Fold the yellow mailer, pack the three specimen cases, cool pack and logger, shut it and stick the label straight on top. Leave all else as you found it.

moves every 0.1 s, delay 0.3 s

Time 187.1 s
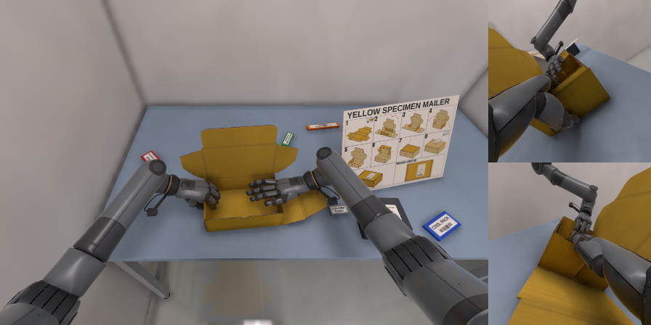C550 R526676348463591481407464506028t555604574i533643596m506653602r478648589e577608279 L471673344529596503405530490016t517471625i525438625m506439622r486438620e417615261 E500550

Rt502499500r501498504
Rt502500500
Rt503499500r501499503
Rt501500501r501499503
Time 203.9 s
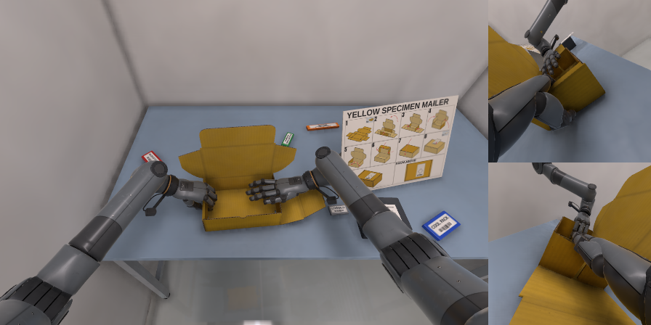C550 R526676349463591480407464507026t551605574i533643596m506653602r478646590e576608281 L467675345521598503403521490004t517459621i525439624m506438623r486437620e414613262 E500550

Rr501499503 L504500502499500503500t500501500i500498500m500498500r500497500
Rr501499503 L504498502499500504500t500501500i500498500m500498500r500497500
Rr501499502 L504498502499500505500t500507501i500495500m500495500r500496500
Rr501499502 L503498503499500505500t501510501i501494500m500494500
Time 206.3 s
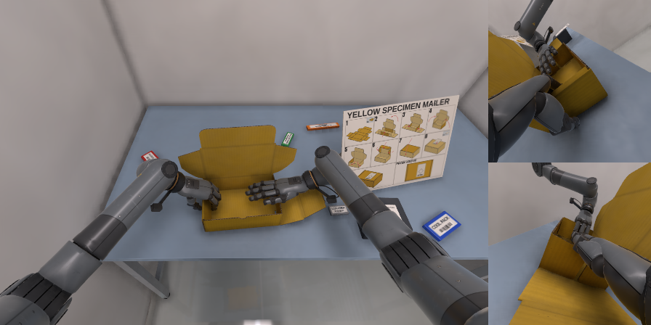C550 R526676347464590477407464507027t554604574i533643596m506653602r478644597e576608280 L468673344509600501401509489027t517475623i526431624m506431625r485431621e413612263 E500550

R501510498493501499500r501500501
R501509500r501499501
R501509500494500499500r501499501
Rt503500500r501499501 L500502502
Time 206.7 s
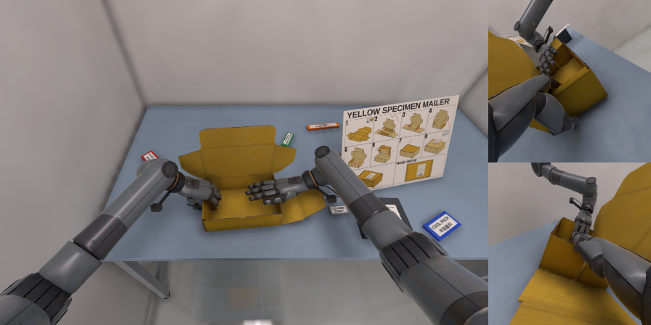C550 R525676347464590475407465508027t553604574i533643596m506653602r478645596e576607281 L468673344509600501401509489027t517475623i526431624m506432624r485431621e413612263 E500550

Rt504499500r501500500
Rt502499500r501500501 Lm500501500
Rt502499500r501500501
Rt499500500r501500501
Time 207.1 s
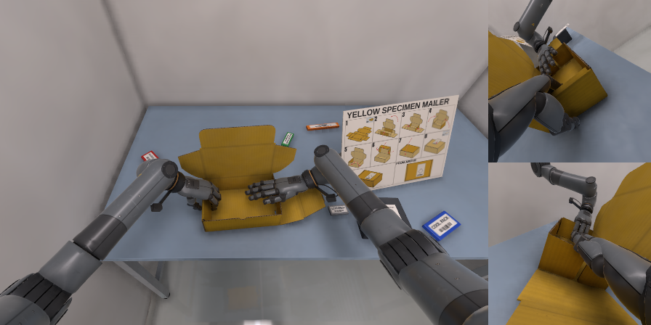C550 R525676348464590475407465508028t556604574i533643596m506653602r478644597e575607282 L468673345509600501401509489027t517475623i526431624m506432624r485431621e413612263 E500550

Rt501500500r501499501 L501502502500500502500t500497500i500503500m500501500r500504500
R502510501495501500500r501499500 L502502502499500505500t500496500i500504500m500500499r500506500
R502510503496501500500r501500500 L503502502499500507500i500504500m500499500
Rr501502498 L502501503499500507500t500497500i500504500m500499500r500499500
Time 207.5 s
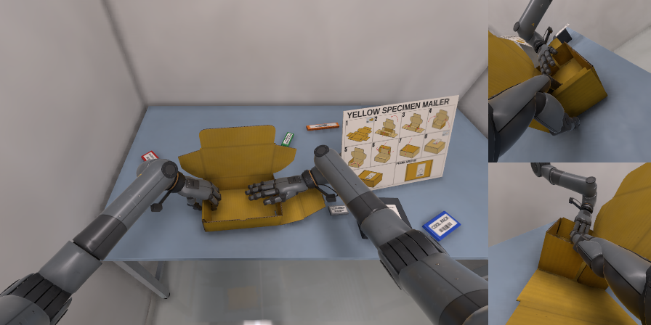C550 R525676348464590475407465508028t557604574i533643596m506653602r478643599e575607282 L469674344507600501401507489025t517473623i525433624m506432625r486433621e414612263 E500550

Rt500500501r501502497 L500501503499500505500t500497500i500504500
Rr501502497 L498502502t500497500i500499500
Rt501500501r501502497 L497503502t500497500i500499500
Rr501502496 L497502502500500497500t500497500
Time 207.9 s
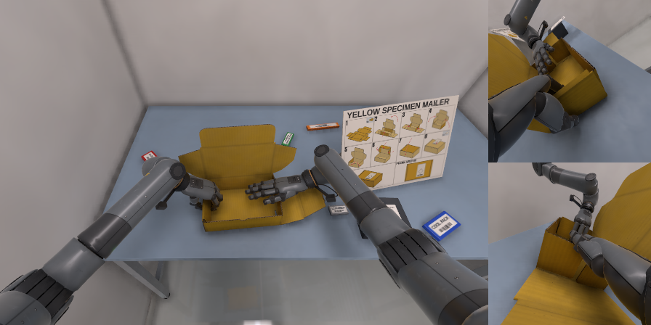C550 R525676349463590477407464507028t558603574i533643596m506653602r478643599e575607282 L469673345499600500401499489020t517470623i525436625m506431624r486434621e414611265 E500550

Rt499500500r501503495 L497502502500500494500t500497500
Rt496502500r501503495 L496502502500500492500t500497500
Rt494503500r501503494 L496501502501500491500t500497500
Rr501503494 L497501502501500491500
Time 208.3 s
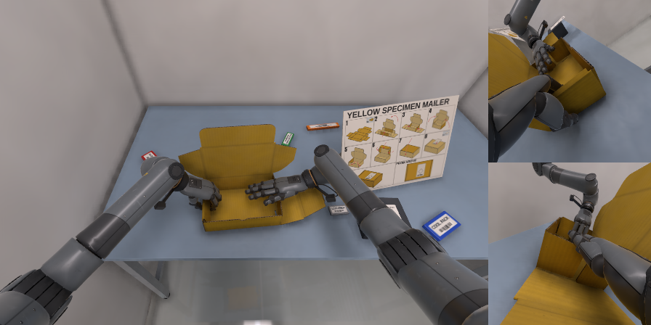C550 R525676349463590477407464507029t560602574i533643596m506653602r478643599e575607282 L468673344505600501401505489017t517466623i525433625m506431624r486432622e413612264 E500550

Rt498501500r501504493 L497502502500500491500t499497500
Rt502500499r501504492 L497502502500500491500r500501499
Rr501504492 L498501502501500493500t500497500
Rt502499500r501504492 Lt500497500
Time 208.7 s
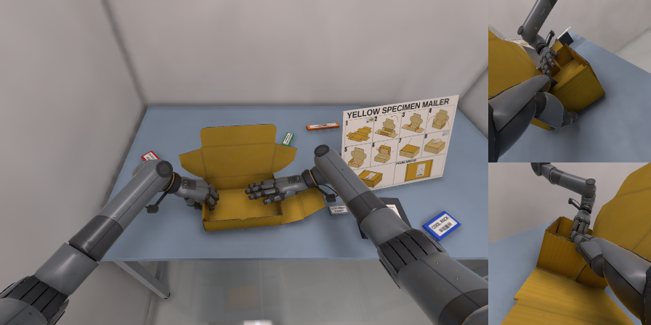C550 R525676349463590477407464507028t556604574i533643596m506653602r478645597e575607282 L467673344518598502402518489014t517463623i525433625m506431624r486432622e413612262 E500550

Rr501505490 Lt501500500i500503499r500501500
Rr501504491 Lt501490496i499509498m500503499r500502499
Rt499500500r501504491 Lt503480491i499515496m500506498r500504499
Rr501504491 Lt503474488i499517495m500507498r500505499
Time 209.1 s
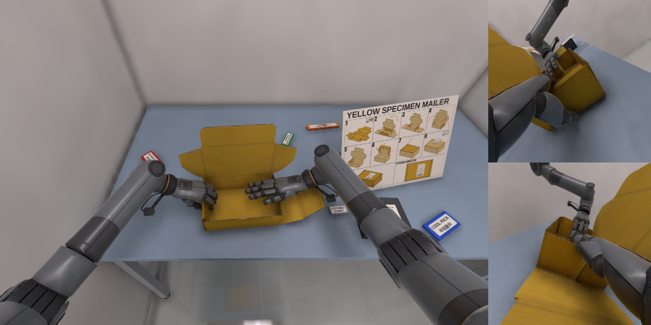C550 R525676349463590477407464507028t558603574i533643596m506653602r478648593e575607282 L467673344522597503403522490013t517462624i525433625m506431624r485431621e413613261 E500550

Rr501503492
Rt499500500r501502493 Lt504476489
Rt499501500r501501495 L499500502500501498500r500503500
Rr501501496
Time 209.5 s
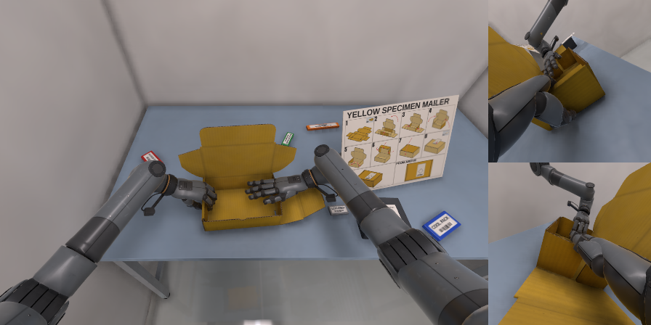C550 R525676349463590477407464507028t557603574i533643596m506653602r477651587e575607282 L466674344521598503403521489005t516459622i525438624m506436623r486435620e413613261 E500550

Rt501500500r501500496 L500503503r500503499
Rt502499500r501500497 L500506503
Rr501500498 L500507503500501497500
Rr502497503 L500510503
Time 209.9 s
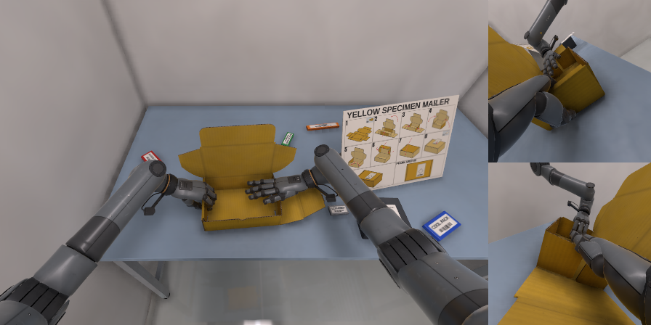C550 R525676349463590477407464507028t557604574i533643596m506653602r477652586e575607282 L466674345521598503403521490005t516458622i525438624m506436623r486436621e413613262 E500550

Rr502496505 L501513503
Rr502496505 L501515503
Rr502498504
Rr502498504 L501515502499501498500
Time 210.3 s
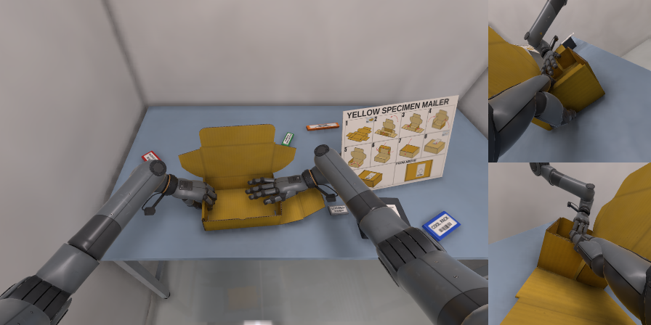C550 R525676349463590476407464508028t558603574i533643596m506653602r477649587e574607284 L467674346522598503403522490004t516458622i525439624m506437623r486436620e413613263 E500550

Rr502498504
R502510500r502498504
Rr501499504
Rr501499503
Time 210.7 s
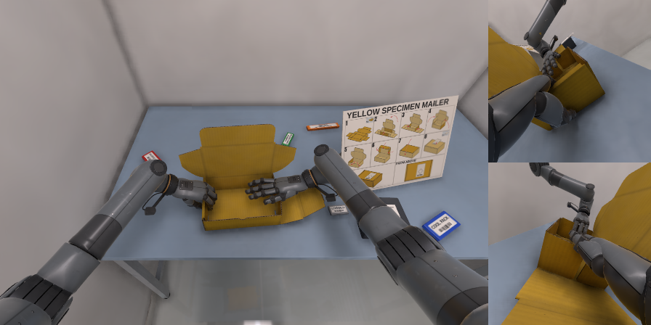C550 R525676349463590476407464508028t558603574i533643596m506653602r478646592e574606284 L467675346522598503403522491004t517458622i525439624m506437623r486436620e414613264 E500550

Rr502498503
R501510501496500499500r502498502
R501511503499501499500r501499502
R501512505502501500500r501498502
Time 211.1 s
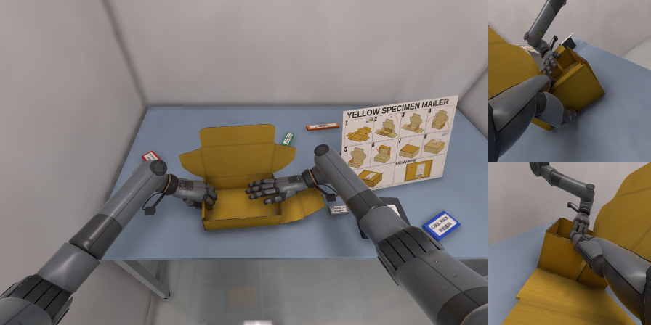C550 R526676349463590476407464508028t558603574i533643596m506653602r478645596e574606284 L467674346522598503403522491004t517458622i525439624m506437623r486436620e414613264 E500550

R501512506503500500500t499500500r502498502
R501512506502500500500r501499501
R501511504t499500501r501501500 L501515502
Rt501500501r501501500
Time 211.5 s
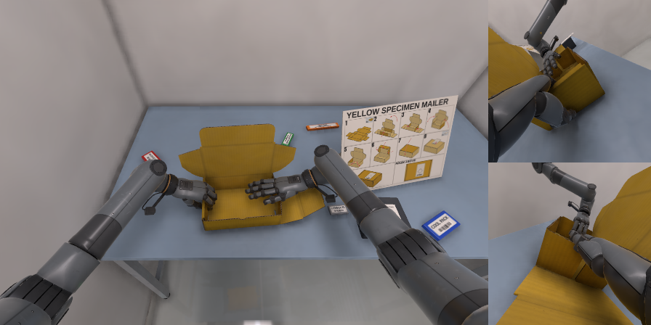C550 R525676351463591482407464506028t558603574i533643596m506653602r478643598e575607283 L467675346522598503403522490004t517458622i525439624m506437623r486436620e414613264 E500550

Rr501500501
Rr501499501
R501510502t501499500r501500500
R501510501t501500500r501500500 L501513502t502485493i499508497r500501500
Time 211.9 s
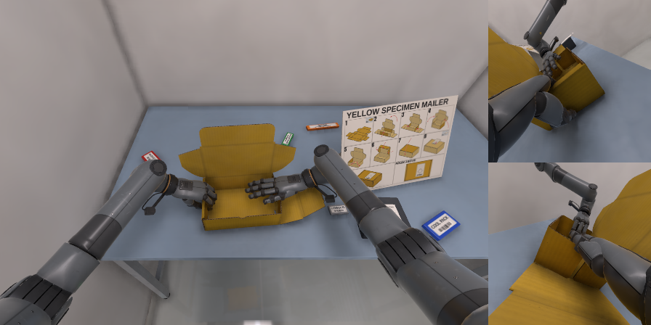C550 R525677352463592484407463505028t558603574i533643596m506653602r478644597e574607283 L467675346522598503403522490004t517458622i525439624m506437623r486436620e414613264 E500550

R501510499496500500500r501500500 L503507503499500500500t500496499i500502500m500501500
R502509498r501500499 L504502503t500501500i500499500m500499500r500499500
R502509498r501501499 L505499504t500501500i500498500m500498500r500498500
Rr501501499 L504495503500501496500t500501500i500498500m500497500r500497500
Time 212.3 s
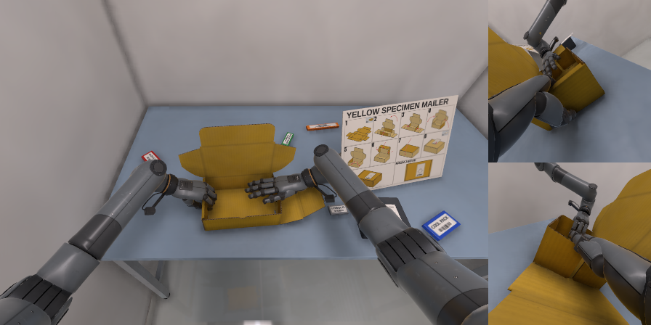C550 R525677351463591483407463505028t558603574i533643596m506653602r478644598e574607283 L467674345520598503403521490005t516459622i525438624m506437623r486436620e413612263 E500550

R502509498496501500500r501500500 L501490502501501486500t500500499i500498500m500497500r500497500
Rr501499501 L498488501502500478500t500500499i500498500m500497500r500497500
Rr501499501 L497490502502500478500t500498499i500499500
Rr501500501 L497491502501500480500t501495498i500500499
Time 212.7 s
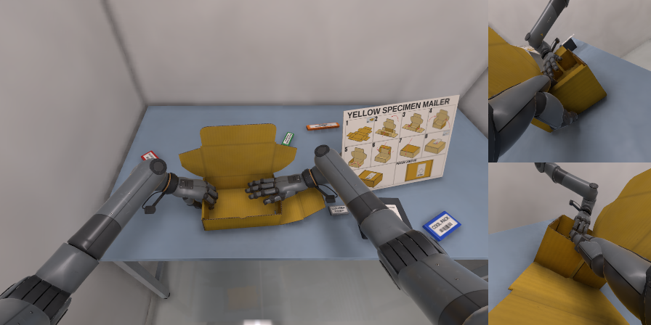C550 R525676350463591483407463505028t558603574i533643596m506653602r478644597e575607281 L467671345533594503406533491017t516466624i525434624m506433623r486432620e413613262 E500550

Rr501500500 L497492501501500482500
Rr501500500 L499494501501500485500t501493498i500502499
Rr502496504 L499497501t501497499i500499500m500498501r500499500
Rr501501498 L499499502500500497500i500501500
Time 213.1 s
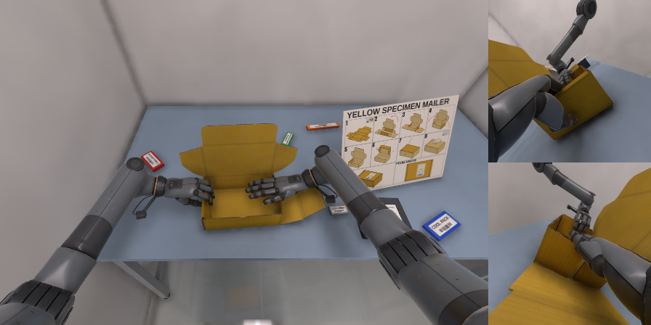C550 R525677350463591483407463505028t558603574i533643596m506653602r478645596e575607281 L467667345555583506417556492020t516467623i526431624m506431623r485430621e416614261 E500550

Rr501503496 Lt502493498i500503500m500501500r500501500
Rr501504494 Lt502489497i499507499m500503499
Rr501504494 Lt502487497i499508499m500504499
Rr501504494 Lt502486496r500503499
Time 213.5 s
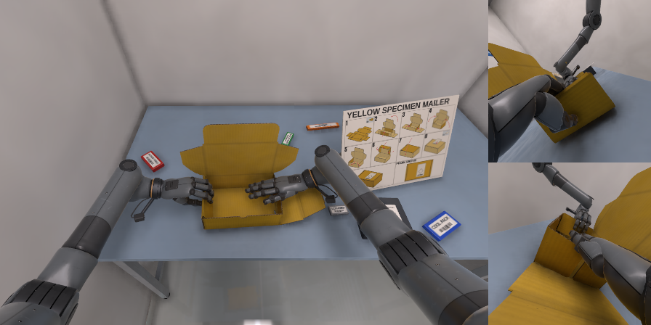C550 R525677350463591483407463505028t558603574i533643596m506653602r479641602e575607281 L467666345561579506422562492023t516469623i526429624m506429624r485428621e417614262 E500550

Rt500500501r501504493 Lt502485495i499508498r500503499
Rr501503493 L499501501
Rr501503493 L499503501
Rt501500500r501501496 L499505502500501499500
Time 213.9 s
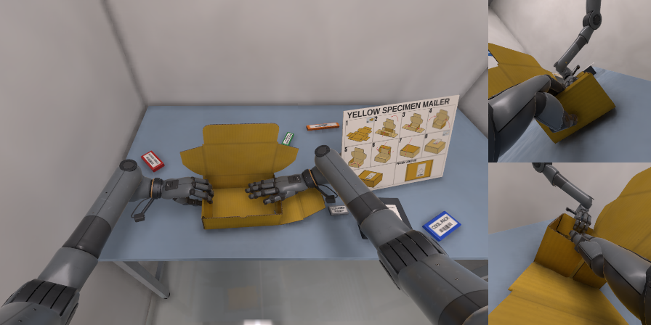C550 R525677350463591483407463505028t559603574i533643596m506653602r478643599e575607281 L467666345561579506421561492021t516468623i526431624m506431624r485429621e417614262 E500550

Rt500500499r501501496 L500506502
Rr501501498 L500507502
Rt497501500r501501499 L501507502
Rt493503501r501500501 L502507502
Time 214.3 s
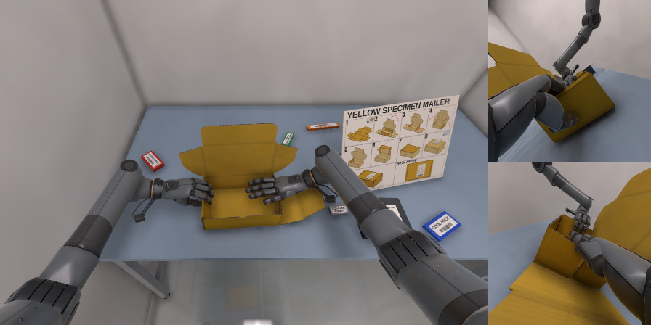C550 R525677350463591483407463505029t560603574i533643596m506653602r478645593e575607281 L467667345561579506421561493018t516467623i525432623m506431624r485430621e417614263 E500550

Rt496502501r501500502 L502509502
Rt499500500r502499502 L502510502
R502509499r502499502 L502509502499501500500t502489497m500502499r500502500
Rt501500500r502499502
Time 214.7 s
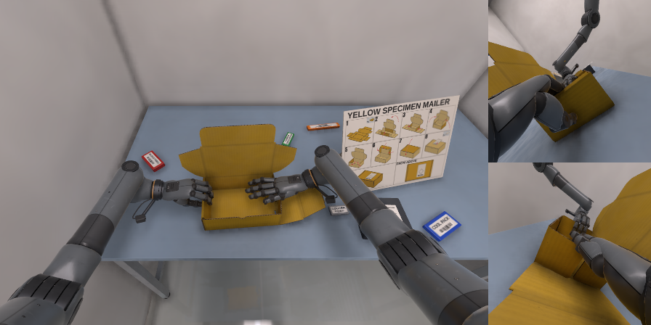C550 R525677351463591483407463505027t555604574i533643596m506653602r478646592e575607282 L467669346561579506421561493017t516465622i526432623m506432624r485430620e418614265 E500550

Rr502499503
Rr502499503
Rr502499503
Rr502499502 Lt502486495i499511498m500503499r500503499
